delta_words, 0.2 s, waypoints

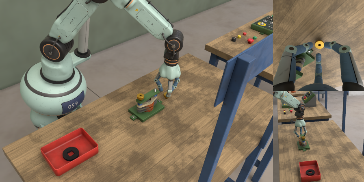R 172 746 970, 0 100 0, 89 0 -45, 36, tips 0 -26 146, 23 13 146, -22 13 146. Base. Camera 791, 3 61 79, 100 -5 0

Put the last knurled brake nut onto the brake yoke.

R right 2 down 18 away 2 tipaway 0 open 1i500500500m500500500 B501500500
